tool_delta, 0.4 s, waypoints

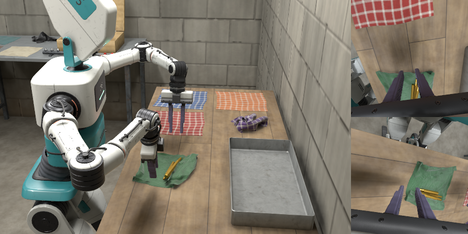R -78 784 1288, 4 93 36, 9 -37 93, 34. L 3 775 1598, -3 98 -18, 99 1 -10, 34. Base. Camera 876, 0 41 91, 100 0 0

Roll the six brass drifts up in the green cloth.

R489494492493500500500 L501523493500497500500 B500500500
